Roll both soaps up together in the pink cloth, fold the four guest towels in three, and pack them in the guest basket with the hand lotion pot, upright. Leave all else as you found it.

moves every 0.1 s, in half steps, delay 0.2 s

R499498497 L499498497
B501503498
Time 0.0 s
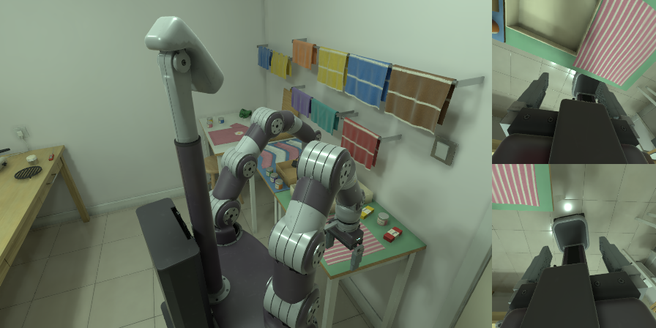C530 R568684406500600499550499413094e537575369 L560682507500600501549501413094e515590467

B505512494
B510524487
B515536481
B519546476
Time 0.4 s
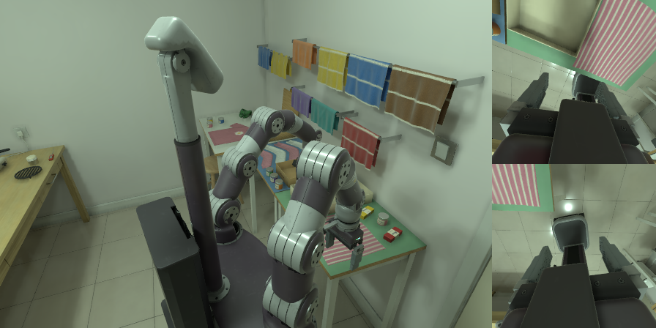C530 R568683407499600500548500413094e537575371 L561682508500600501548501412094e515590468

B523553473
B525557470
B526559469
B525559469
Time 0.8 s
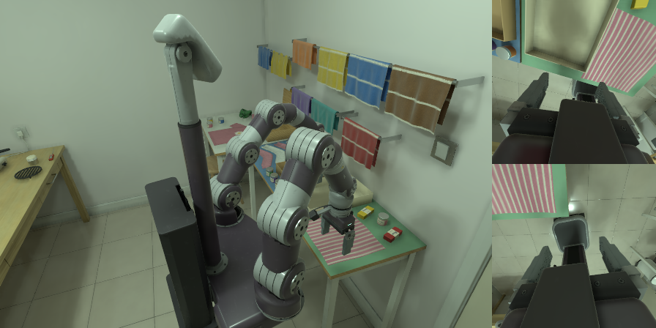C530 R567684426499600499541499409094e533575393 L569682528500600501541501409094e520590492

B523555471
B521549474
B518540479
B513530484
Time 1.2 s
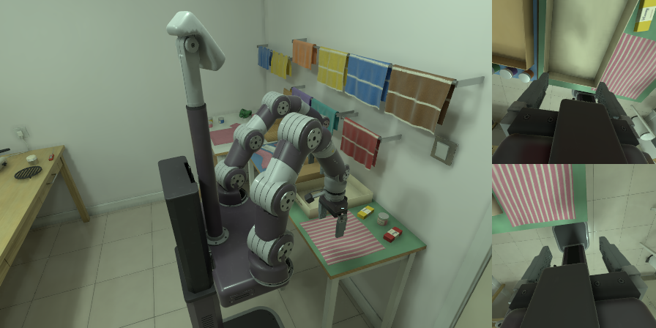C530 R568684443499600499534499406094e532575409 L578683544500600500533500406094e526590509

B508519490
hold
hold
hold
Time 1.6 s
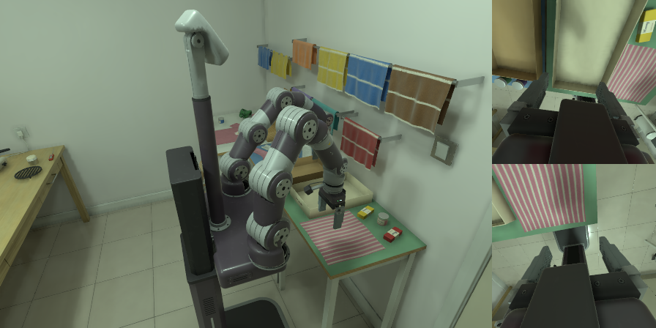C530 R569684451499600499530499405094e531575421 L583683552500600500529500404094e530590521

hold
R500500504
hold
hold
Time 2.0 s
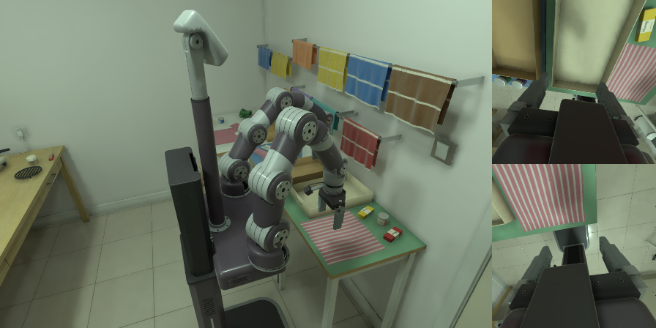C530 R569684451499600499530500405094e532575422 L583682551500600501530501404094e530590522

hold
hold
hold
R516502503501498498500 L507502490501498498500
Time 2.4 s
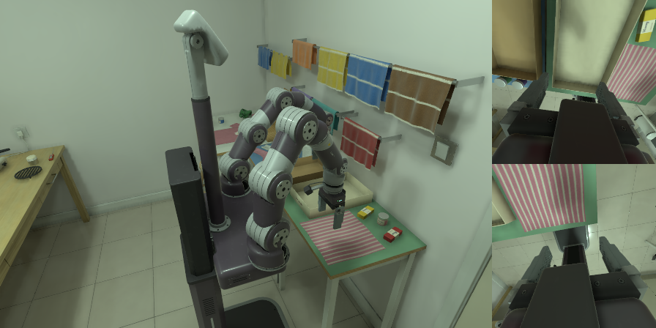C530 R569684451499600499530499405094e532575422 L583682551500600501530501404094e530590522

R537504505502496495494 L516506479502496496494
R560508509503494493500 L528512466503492493500
R574514511504492491496 L534516458504490491496
R579518513505490489500 L538518453504488491500
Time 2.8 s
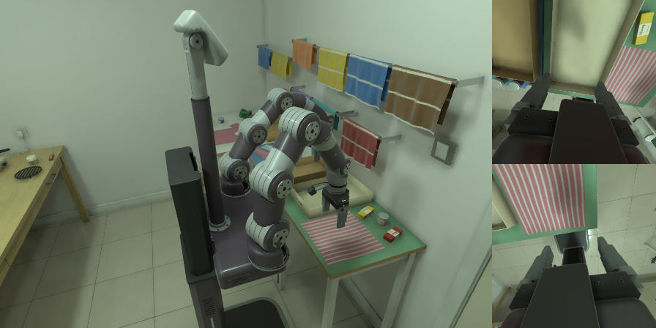C530 R574684452501600500532500405088e534576423 L585683549502600501532501405088e531591521

R578520512505490489496 L540520454504488491496
R577520514505490489500 L539522456505490489500
R576522516506490487496 L539524456505490489496
R576524516506492487500 L539526456503490488500
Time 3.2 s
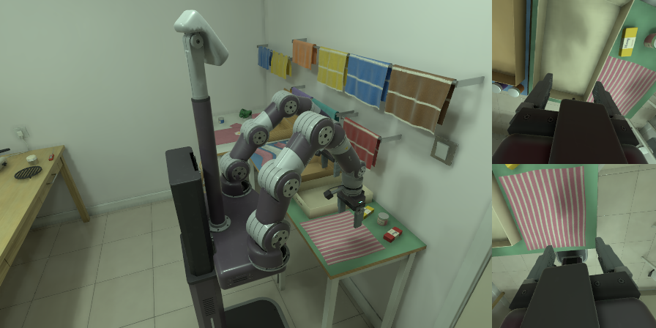C530 R591689455507600504538501408080e544581426 L594688539508600505540502408080e535592516

R573526517503492488496 L539528456503490488496
R573528519504490486500 L541530457504490491500
R570530520506490487496 L541532457504488491496
R568530519505492489500 L541532457504490491500
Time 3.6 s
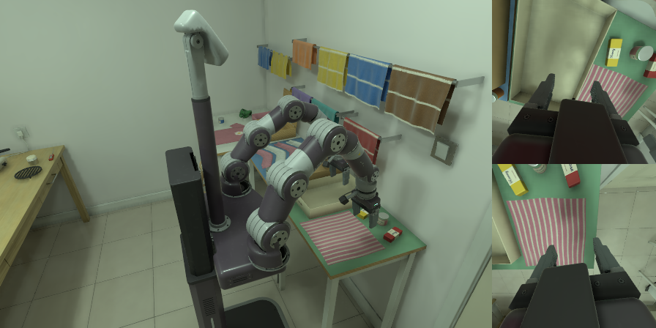C530 R608695459514599507544500410072e554588430 L603694530515598509547501412072e540596511

R568530519505492489496 L540534459505490489496
R565534520507490490500 L542536459505492489500
R565540522507490490496 L542540459504492491496
R563544521507492490500 L542544459506492492500
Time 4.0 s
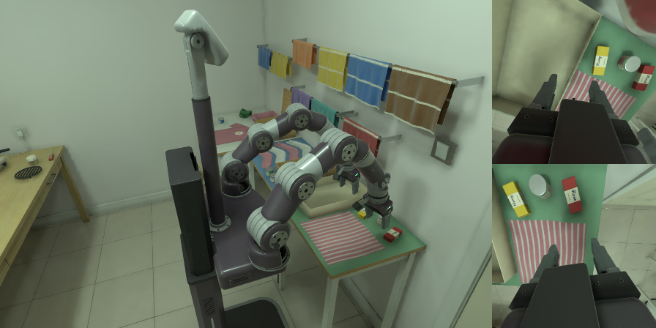C530 R624703463521597513551500414064e565600433 L613703520521597514554501416064e547604504

R560544522505492489500 L541546461506492492500
R555542520504492491500 L538542464503492493500
R545538517506494492496 L533538471503492493496
R533530514505496493500 L525530478
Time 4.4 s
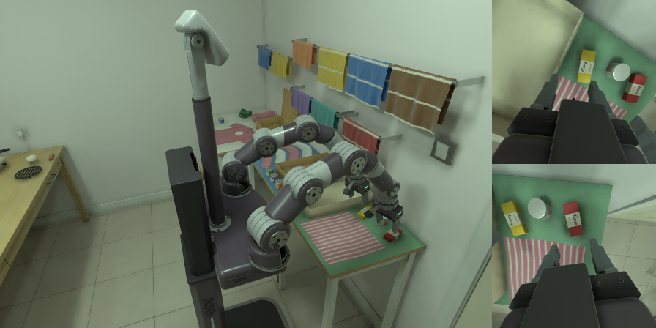C530 R637713468525595517556500417060e574613435 L623713512524595519559501420060e554615498

R522518510502496495500 L516520483502498495500
R511508505 L506508492
hold
hold
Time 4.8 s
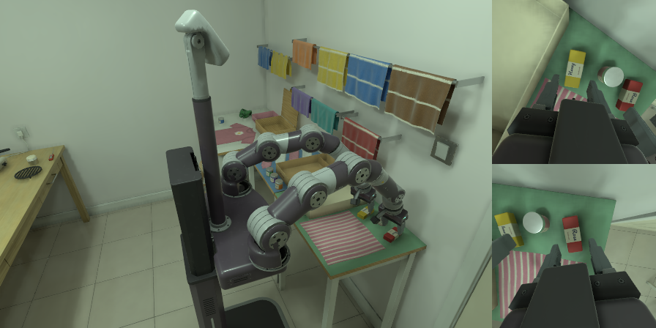C530 R642718470527594520558500419056e576619436 L627718508527594521562500421056e556620495

hold
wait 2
R497496501
L497496501
R496496500
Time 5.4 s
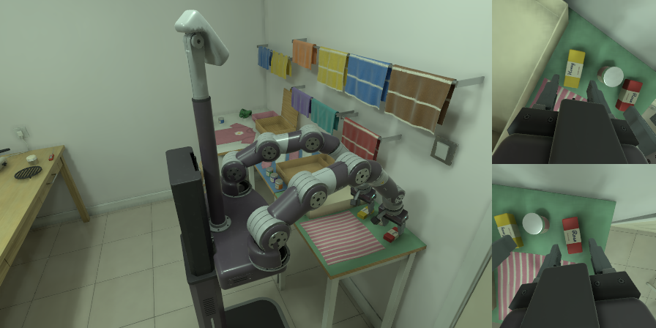C530 R643718470528594520558500419056e577620436 L627718508527594521561500421056e556621495

hold
hold
hold
R502506501 L499506502
R503514503 L502514505
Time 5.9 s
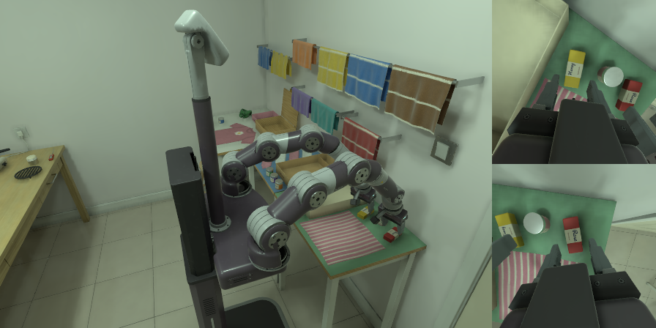C530 R642718470528594520558500419056e576619436 L627718508527594521561500421056e556620495

R507526505 L508524508
R508532508 L511528509
R508536508 L510532511
R509534508 L510532511
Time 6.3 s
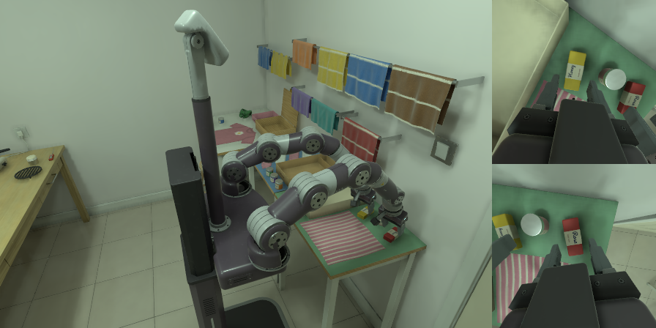C530 R643721471528594520558500419056e578623437 L628721509527594521562500421056e557623496

R508530506 L509530510
R507526505501500498497 L506524507500500500500
R505520504501500498497 L504516506
R501512503 L503512503
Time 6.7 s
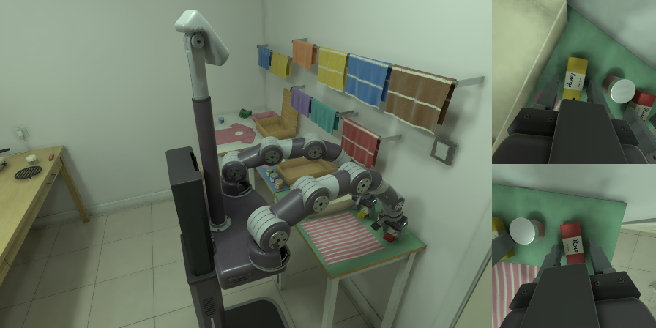C530 R646729473527594520558500419056e580632438 L631729512527594521562500421056e560633497

R499504502
hold
hold
hold
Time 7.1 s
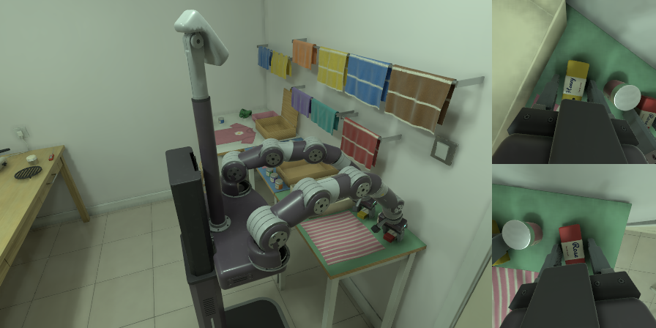C530 R646732473528594520559500419052e580635438 L631731512527594521562500421056e560635498

hold
R500502500500500500495 L499504502500500500495
hold
R500502500500500500495 L499504502500498500495
hold
R498502499500500500495 L497504501500500500495
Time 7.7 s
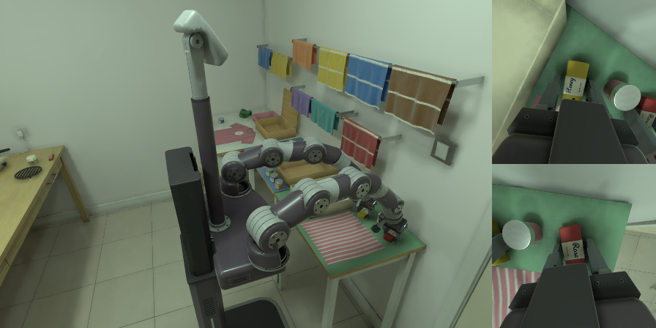C530 R647732473528594520559500419043e580635438 L631731512527594521562500421047e560635498

hold
R498502499500500500495 L497504501500500500495
hold
R498502499500500500495 L498504499500500500495
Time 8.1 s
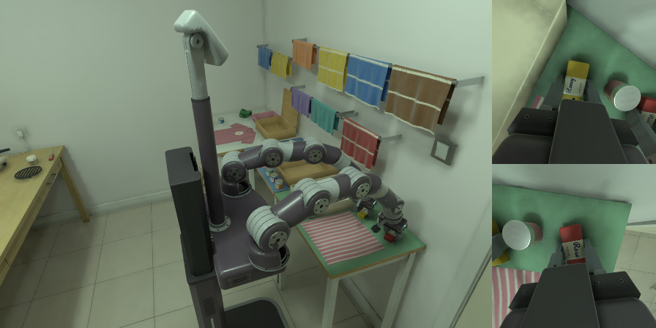C530 R647732473528594520559500419037e580635438 L631731512526594521562500421042e560635498

hold
L498504499500500500495
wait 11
R495482498 L495486498501502498500
R492462494500498500500 L492466494501504498500
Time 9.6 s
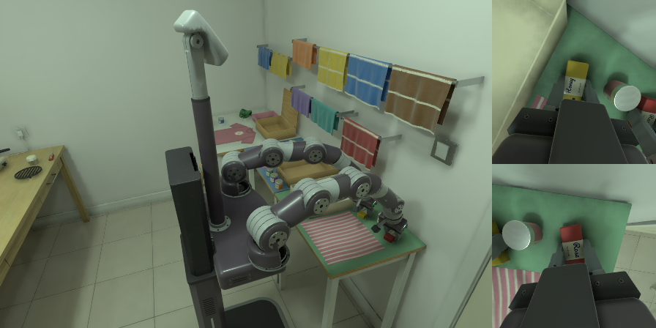C530 R647732473528594520558500419035e580635438 L631731512526594521562500421035e560635498

R487442490 L487442490501506498500
R478438486500496500500 L478436486502510501500
R475450487500490500500 L476446485502518501500
R474472489499482502500 L476464485499526502500
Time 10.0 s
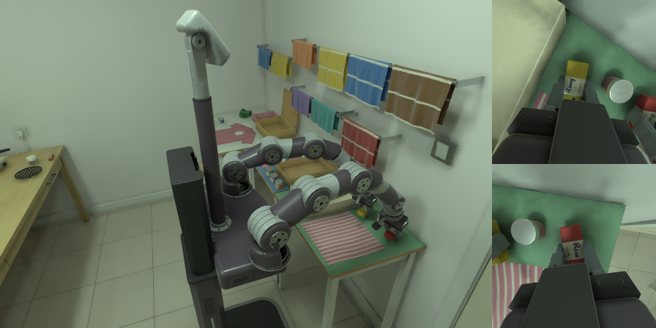C530 R645726472528594520559500419035e579628437 L630725511528594521560500420035e559628497

R474484489499480502500 L477476488499530502500
R472488490500480500500 L476478490500532500500
R470488489500480500500 L474478489500530500500
R468488488500480500500 L472478490500530500500
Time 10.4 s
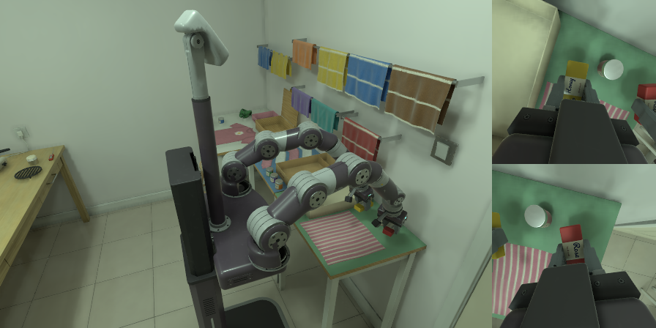C530 R640718470525594523568500426035e576619435 L626716508531594516545500411035e555617497

R467488490500480500500 L471480492499530502500
R467490490499482502500 L470482493499530502500
R466492492499482502500 L470484493500530500500
R465492491500480500500 L468488493498532499500
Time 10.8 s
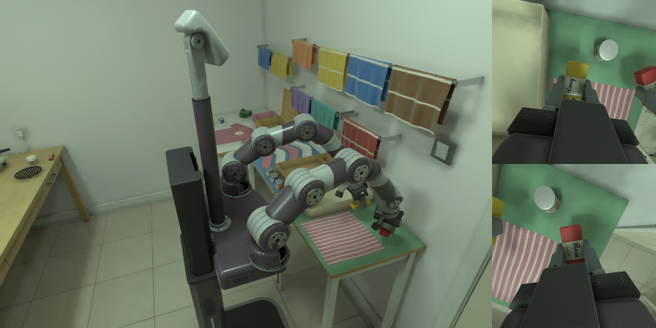C530 R634716467522594527578500437035e574614432 L620712506534594509523501403035e551609498

R463494490500480500500 L466488494498532499500
R460494491500480500500 L464490497499530502500
R458494490500480500500 L464490497500530500500
R458496490500480500500 L464492497500532500500
